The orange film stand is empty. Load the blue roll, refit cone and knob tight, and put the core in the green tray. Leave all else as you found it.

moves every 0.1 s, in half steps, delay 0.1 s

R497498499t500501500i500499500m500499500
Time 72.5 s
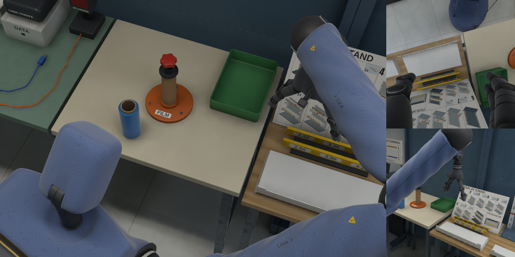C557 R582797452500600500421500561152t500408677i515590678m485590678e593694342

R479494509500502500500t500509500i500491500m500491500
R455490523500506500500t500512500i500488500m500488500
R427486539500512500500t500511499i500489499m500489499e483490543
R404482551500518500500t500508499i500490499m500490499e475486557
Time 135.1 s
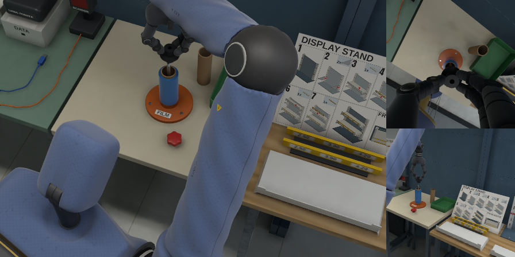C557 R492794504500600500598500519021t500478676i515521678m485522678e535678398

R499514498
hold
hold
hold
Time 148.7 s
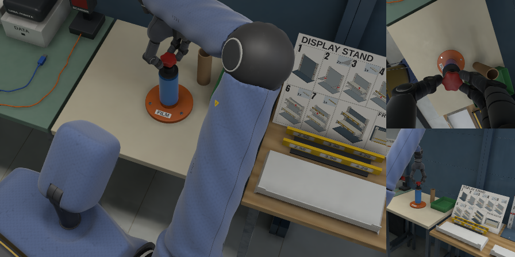C557 R492805504500600501574500567034t500471676i515527677m485529678e533680401

R497502499
hold
R497504499
hold
R498500501
hold
R499502498
hold
R497504499
hold
R502502499
R498500497
R496502498
hold
R496504498
hold
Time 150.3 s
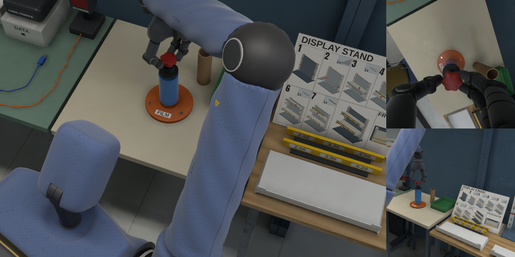C557 R492805504500600501574499567034t500471676i515526677m485529678e534679401

hold
R498502497
R497500495
R496502498
hold
R497504499
hold
R498502497
R495500496
hold
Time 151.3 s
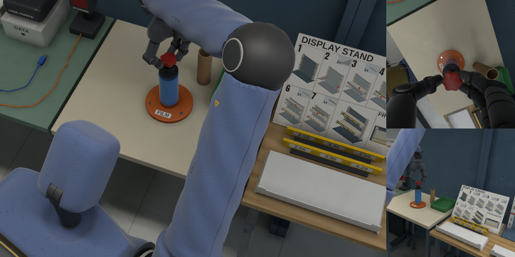C557 R492805504500600501574499567034t500471676i515527677m485529678e534679401

R494500494
R493498497
R496498501
R496500501
R496502501
R496504501
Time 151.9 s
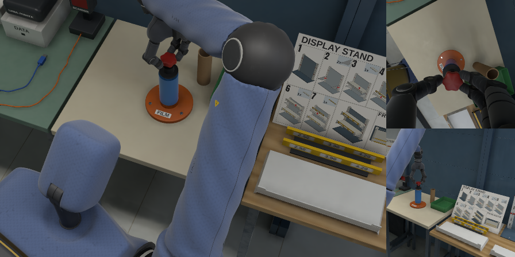C557 R492805504500600501574499567034t500472676i515527677m485529678e533679401

R497506499
R494504499
R494502502
R496500501
hold
R498502501
Ri500491498m500487496
R497504499
R496504501
R495500503
R497500502
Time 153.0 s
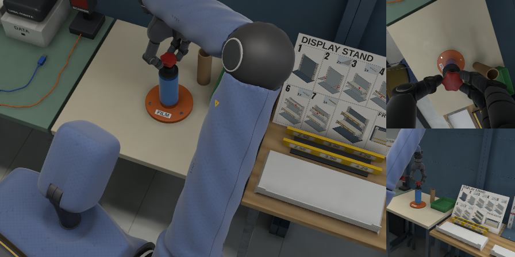C557 R492805504500600501574499567034t500472676i515527677m485529677e534680401

R498502501
hold
R498504501
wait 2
R498502504
R498500501
hold
R497502499
R497504499
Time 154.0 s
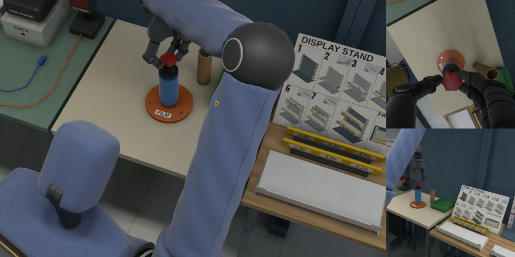C557 R492805504500600501574500567034t500471676i515526677m485528677e534680401

R498504501
R499502503
R498500501
R497502499
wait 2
R497504499
R497502499
R500500500
R500500500
hold
R499502498
hold
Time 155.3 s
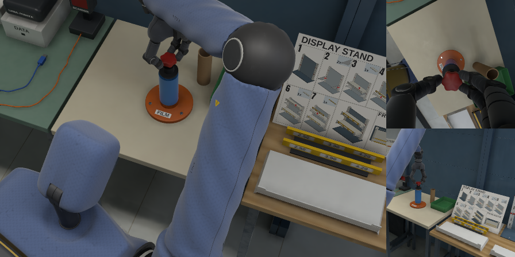C557 R492805504500600501574500567034t500471676i515526677m485528677e534680401

R497504499
R499502498
R502500496
hold
R502498496
R501498494
R499498496
R498500497
R498502497
R498504497
R499506498
R499504496
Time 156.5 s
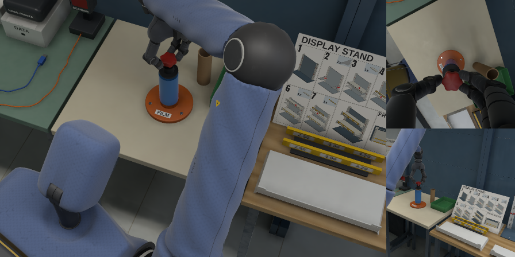C557 R492805504500600501574499568034t500471676i515526677m485528677e534680401

R500502493
R498500494
R497500499
R497502499
R497504499
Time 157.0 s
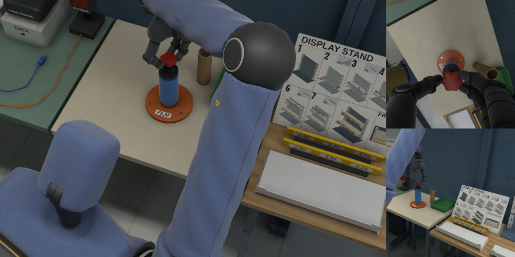C557 R492805504500600501574499568034t500471676i515526677m485528677e534680401

hold
R498504497
R497502495
R496502493
R498502497
R497502499
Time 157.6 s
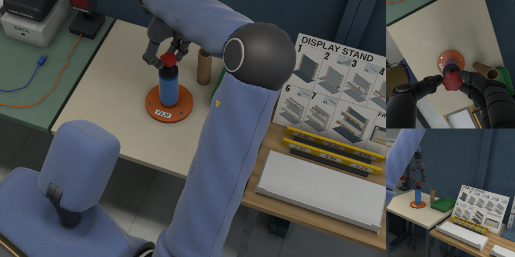C557 R492805504500600501574499567034t500472676i515527677m485529677e534680401

hold
R497504499
hold
R498504497
R495502496
R494502494
R493500493
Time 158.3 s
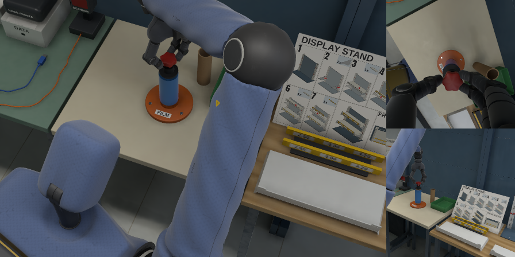C557 R492805504500600501574499567034t500472676i515527677m485529677e534680401

R493498497
R496500501
hold
R496502501
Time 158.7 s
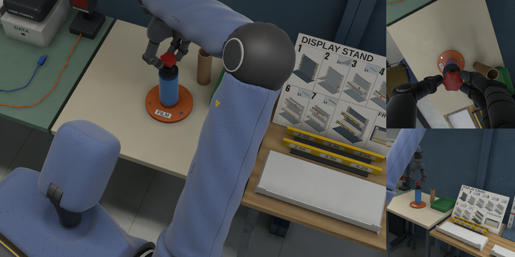C557 R492805504500600501574499567034t500472676i515527678m485530677e534680401

hold
R496504498
R494504499
R490500499
R496500501
R497502499
R497502499
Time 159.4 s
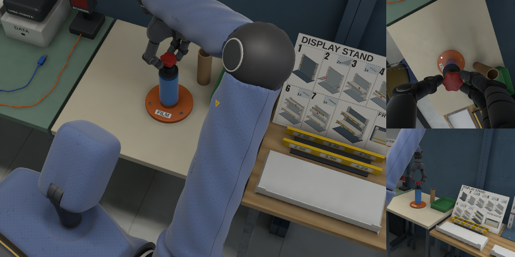C557 R492805504500600501574499567034t500472676i515527677m485530677e534680401

R497504499
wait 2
R494502502
R492500503
R491500501
R492498503
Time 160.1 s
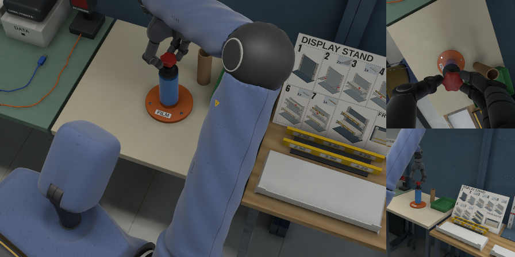C557 R492805504500600501574499567034t500472676i515527677m485530677e533680402

R497498502
R498500501
R498502501
hold
R496504501
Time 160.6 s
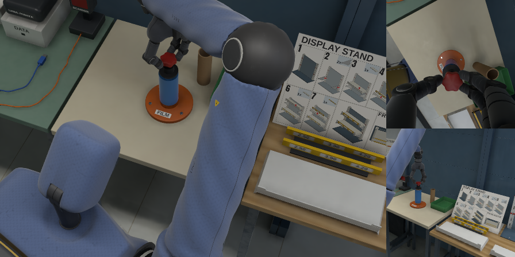C557 R492805504500600501574499567033t500472676i515526677m485529677e534680402

R495502503
R496500505
R497500502
R497500499
R497502499
hold
R498504501
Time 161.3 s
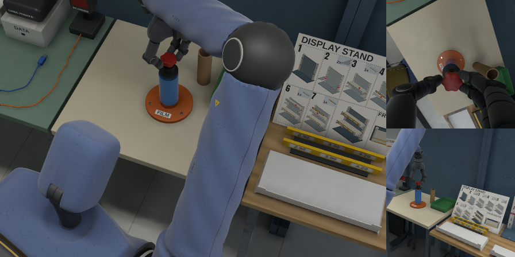C557 R492805504500600501574500567033t500471676i515526677m485529677e534680402

R497502502
R498500504
R497500507
R497498507
R499496503
R499498498
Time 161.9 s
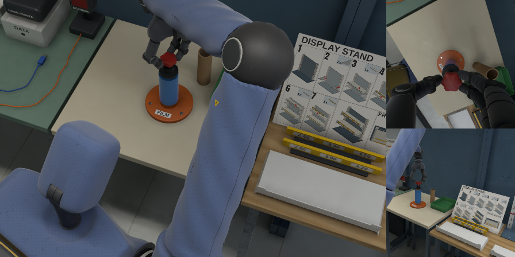C557 R492805505500600500574500567033t500470676i515525677m485528677e533680402

R499502498
hold
hold
R498502501500544500500t500516496i500492498m500487497
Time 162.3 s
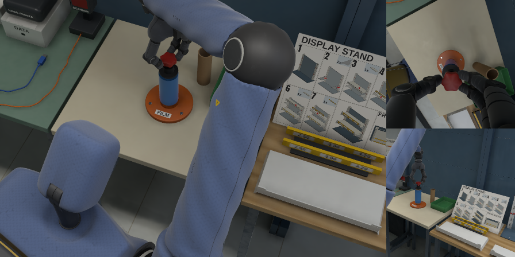C557 R492805504500600500574500567033t500470676i515525677m485528677e534680402

R497502502500590500500t500521493i500489496m500484495
R497502502500604500500i500488496m500483495
R496502501500602500500
R496502501500602500500
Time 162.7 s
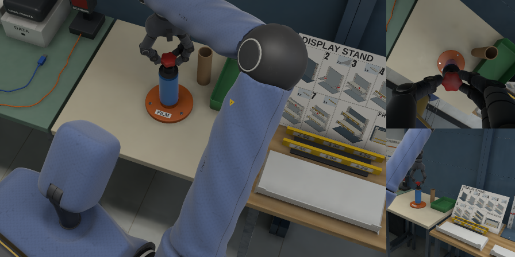C557 R492805505500600501599500511032t500472676i515525677m485528677e540684405

R497502499500602500500
R497502499498602501500e528532524
R494502499498602501500
R494502499500602500500
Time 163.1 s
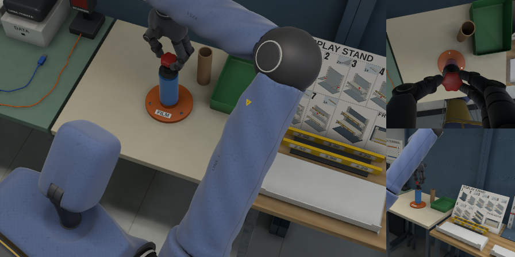C557 R492805505500600500579500438032t500472676i515525677m485528677e548691409

R494504499500602500500
R493504497500600500500
R493502497498598501500e522530522
R492504498498596501500
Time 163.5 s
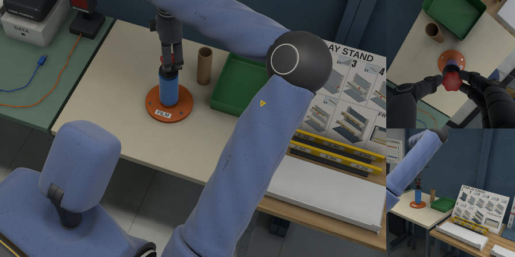C557 R493805505500600501513500401032t500472676i515525677m485528677e555698414

R492504498500598500500
R493502500500598500500
R493504500500598500500e518530519
R493504500500598500500
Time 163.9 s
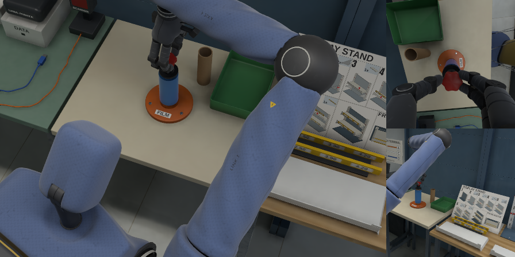C557 R494805505500600500443500418032t500472676i515525677m485528677e560704417

R491504501500598500500
R492504503500596500500
R492504503500590500500e501506504
R492504503500586500500e495492496
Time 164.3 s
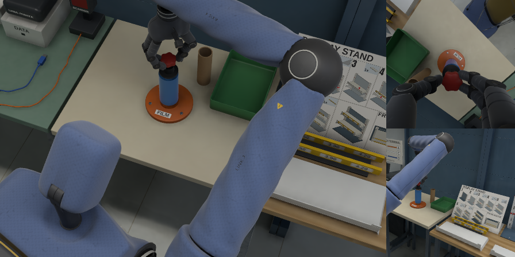C557 R493805504500600500401500485032t500472676i515525677m485528677e563709420

R492504503500584500500e503506505
R495504503500584500500t500521493m500484496e510516508
R495504503500584500500e499498498
R495504503501584502500m500485496e499498498
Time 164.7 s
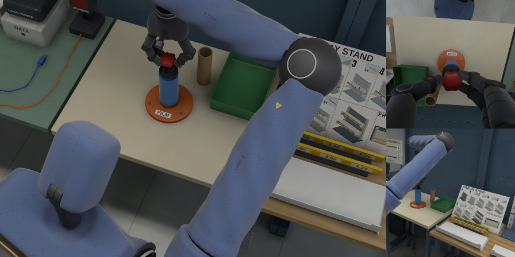C557 R493805504500600500408501540032t500471676i515524677m485527677e563709420

R497504502501584502500
R497504502500584500500e506510506
R497504502500584500500e494494499
R497504502500584500500
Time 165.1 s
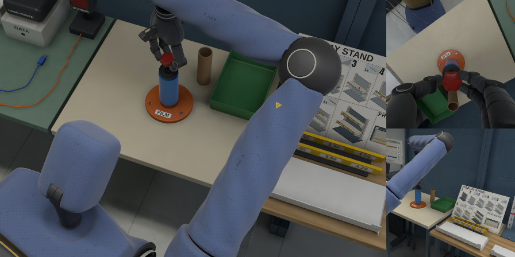C557 R492805504500600500450500587032t500471676i515524677m485527677e563709420

R498504501500584500500t500515495i500492498m500489497e511520509
R498504501500584500500t500504499i500497499m500497499
R498504501500584500500t500499500i500501500m500501500e510516508
R498504501500570500500t500498500i500502500m500502500e497492495
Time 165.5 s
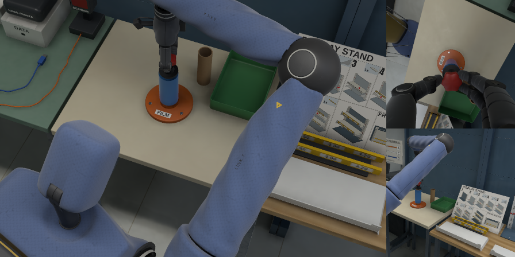C557 R492805504500600500519500598034t500470676i515525677m485529677e563711421

R497504499500540500500t500497500i500503500m500503500
Rt500496500i500505500m500504500
R499498498t500493500i500510500m500507500
Ri500511501
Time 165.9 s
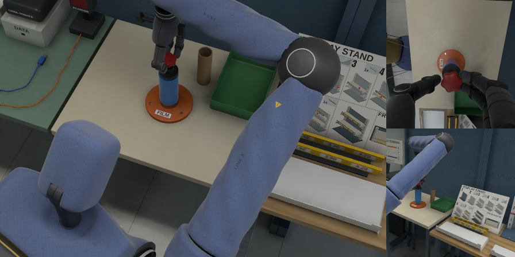C557 R492806504500600500536500593042t500466676i515529677m485532677e563710421

Ri500506501
R496498501502484499500e495492496
R497498499502448499500
R499498498500418500500e488480489
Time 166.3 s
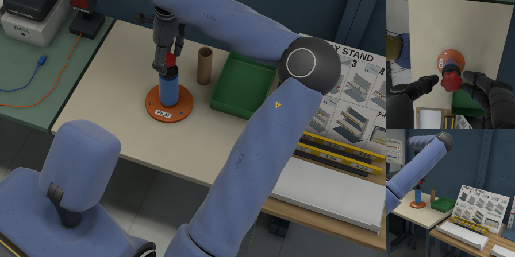C557 R492806504500600500526500597053t500462676i515537678m485537678e563709420

R499498498500406500500
R500498500500404500500
R500498500500402500500e481474486
R500498500500402500500
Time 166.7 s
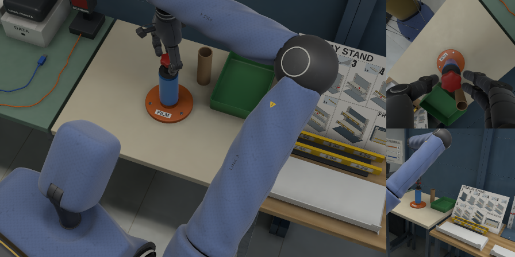C557 R493806504500600500456500590053t500462676i515537678m485537678e560704417

R498496501502402499500
R498498501500402500500e477472487
R498498501500402500500
R497496502502402499500
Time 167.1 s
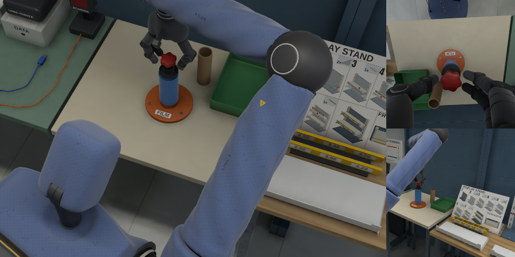C557 R493806504500600500406500535053t500462676i515537678m485537677e555697413

R497498502502402499500e468474485
R497498502500404500500
R497496502500402500500
R497496502500400500500e467472486
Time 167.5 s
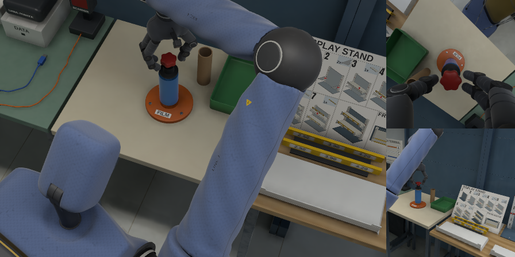C557 R493806505500600500408500461053t500462676i515537678m485537677e548691409

R498498501502400499500
R496498501502398499500e461472485
R494498499500398500500
R494496499500398500500
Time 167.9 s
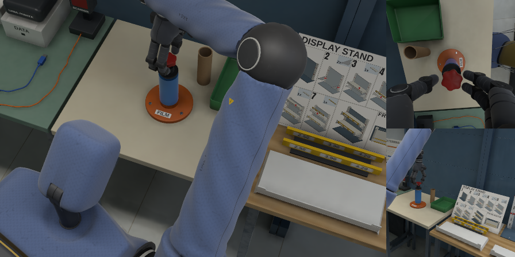C557 R493806505500600500462500408053t500462676i515537678m485537677e540684405

R494498499500398500500e456476484
R496498501500396500500
R494496499500394500500
R494498499501394502500e456478484
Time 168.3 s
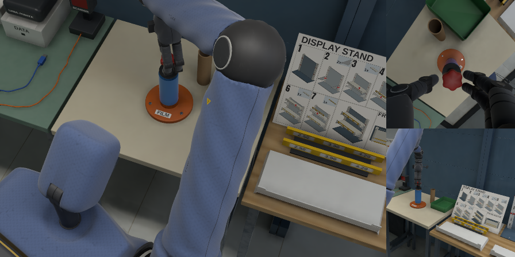C557 R492805505501600499539499408053t500462676i515537678m485537677e530679402

R496498498501392502500
R496496498500392500500
R496498498500394500500
R496498498500394500500
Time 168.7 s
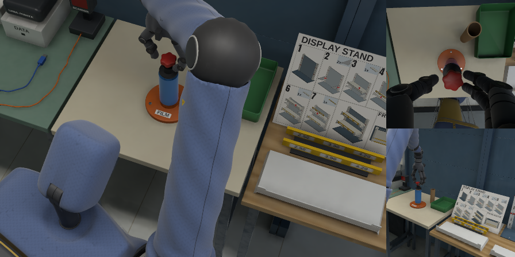C557 R491805505500600499594499467053t500462676i515537678m485537677e518674398

R498498497501394502500t500501500i500499500
R498498497501418502500t500509500i500490500m500491500
R499498498500454500500t500511500i500488500m500489500e498500501
R499498498500480500500t500510500i500489500m500489500
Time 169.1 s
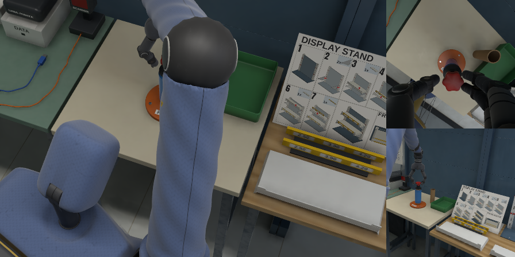C557 R491805504500600500594500534044t500467676i515532678m485533678e509671395

R499498498500494500500t500501500i500499500m500499500
Rt500507497i500496498m500496498
Rt500515494i500490496m500490496
R497498499t500518493i500486495m500486496
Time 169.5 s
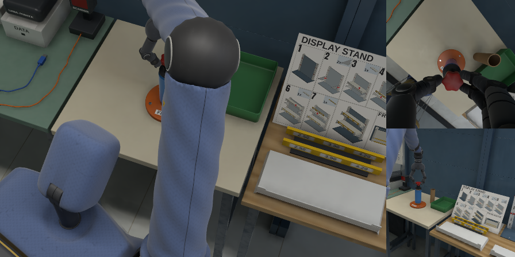C557 R492805504500600500592500539036t500471676i515529678m485530678e510671395

R498496501500534500500t500519494i500484495m500484496
R497496502500580500500
R498496501500602500500m500484496
R498496501500606500500
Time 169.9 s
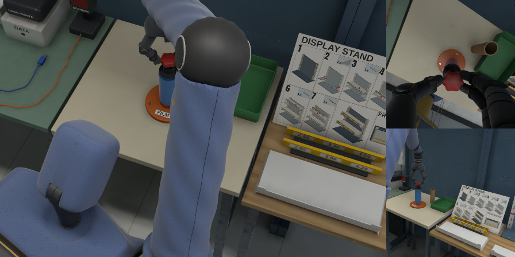C557 R492806505500600500600500491034t500472676i515528677m485529677e518673397

R497498499502604499500
R497498499502604499500
R497496499500604500500
R496496498500606500500e545526521
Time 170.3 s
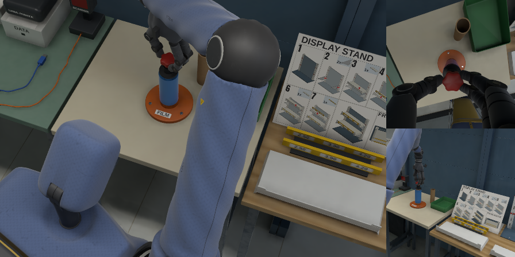C557 R492806505500600500570500429034t500472676i515528677m485529677e527677400

R496498498500606500500
R496498498500604500500
R496498498498604501500e537528523
R493498497498606501500
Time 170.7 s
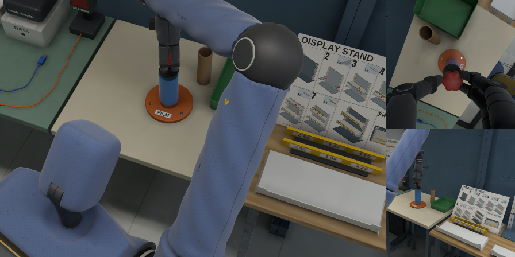C557 R493806505500600501497501400034t500472676i515527677m485529677e538683404

R493498497499604498500
R493498497499602498500
R492498498500600500500e533532524
R493498500500600500500
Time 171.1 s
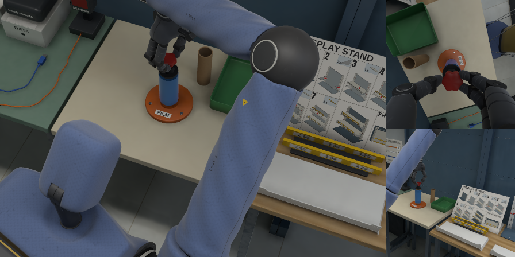C557 R494806505501600500427501432034t500472676i515527677m485528677e546689408

R493498500498600501500e529532522
R493498500498600501500
R493498500500598500500
R493498500500598500500e525532519
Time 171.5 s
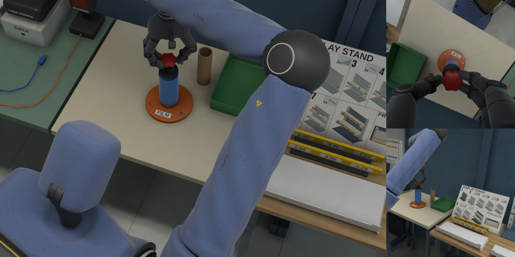C557 R493806504501600500401501511033t500471676i515526677m485528677e555697413

R493498500500596500500
R492498503500596500500e522530519
R492498503501596502500e521530517
R494498502501596502500t500520493i500487497m500486496e521530517
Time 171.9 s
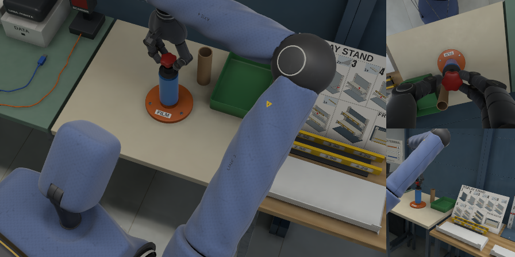C557 R493806504501600500434500575033t500471676i515526677m485528677e559703416

R494498502500596500500
R494498502500594500500t500519493i500489496m500488496e517528518
R494498502501594502500t500509497i500495498m500494498
R494498502501596502500t500499500i500500499m500501500e515528516
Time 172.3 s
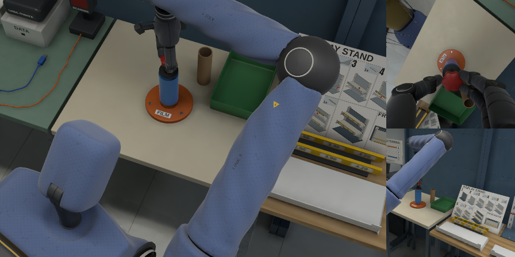C557 R492806504500600500492500600034t500471676i515526678m485528678e561707419

R497498502500578500500t500498500i500502500m500501500
R496498501500538500500t500497500i500503500m500502500
Rt500497500i500504500m500504500
R497498499t500494500i500508500m500507500
